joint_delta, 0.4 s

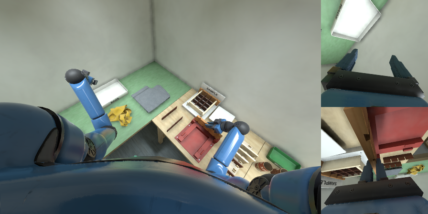R joints 28 -2 109 34 -99 -73, 454 -275 123, 34 44 -83, -80 61 0, 14. L joints 40 23 114 0 -89 -48, 530 589 350, 57 48 -67, -5 83 55, 94. Torso joints 818. Base. Camera 98 13 861, 51 10 -85, 19 -98 0

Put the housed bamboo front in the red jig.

R507497493500506489486 B500500500
